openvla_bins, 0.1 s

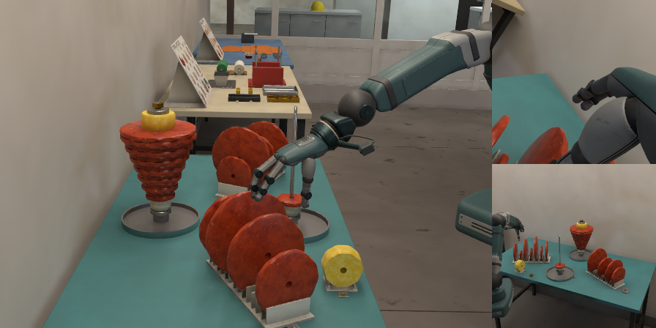R 72 67 1149, -28 94 20, -88 -17 -44, 95, tips 15 -8 124, 21 102 125, 4 102 125. Base. Camera 665, 2 -95 -31

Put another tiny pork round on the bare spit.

127 147 132 130 126 128 252 128 128 128 128 128 128 128 128 128 128 128 128
